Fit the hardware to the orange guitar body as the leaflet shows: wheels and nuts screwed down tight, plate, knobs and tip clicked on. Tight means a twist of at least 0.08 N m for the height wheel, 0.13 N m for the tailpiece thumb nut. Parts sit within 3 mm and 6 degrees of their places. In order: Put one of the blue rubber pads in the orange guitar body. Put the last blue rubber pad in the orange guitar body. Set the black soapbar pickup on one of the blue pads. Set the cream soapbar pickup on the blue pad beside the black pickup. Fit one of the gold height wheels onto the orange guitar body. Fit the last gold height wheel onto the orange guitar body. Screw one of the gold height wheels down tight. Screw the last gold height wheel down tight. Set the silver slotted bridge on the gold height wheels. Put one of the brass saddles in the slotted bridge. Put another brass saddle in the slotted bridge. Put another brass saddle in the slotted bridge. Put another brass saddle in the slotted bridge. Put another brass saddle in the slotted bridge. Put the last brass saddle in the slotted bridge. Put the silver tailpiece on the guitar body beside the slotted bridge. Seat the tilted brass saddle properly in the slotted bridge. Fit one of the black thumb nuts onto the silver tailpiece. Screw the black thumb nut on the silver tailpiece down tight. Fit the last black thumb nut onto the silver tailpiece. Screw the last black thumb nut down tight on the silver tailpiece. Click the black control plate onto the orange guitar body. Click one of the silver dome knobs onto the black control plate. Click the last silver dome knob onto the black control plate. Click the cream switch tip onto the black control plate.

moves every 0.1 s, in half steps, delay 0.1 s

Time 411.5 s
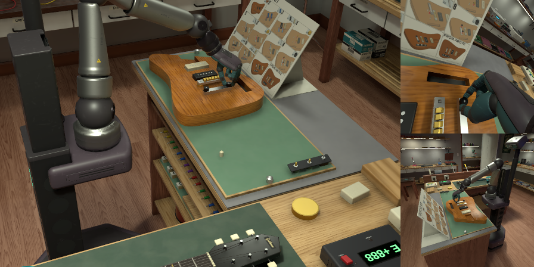C535 R528721638500600501599500483005t515533624i516560626m506545563r490543556l478542551e425632609

R498496500496632498500
R498498500498634500500
R498498500498634500500
R498498500498634502500
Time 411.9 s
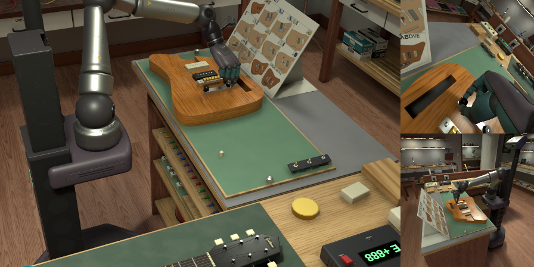C535 R528721638501600500559499419005t515532624i516560626m506545563r490543556l478542551e423649636

R498498500498634502500
R498500500498624502500
R498500500498586502500
hold
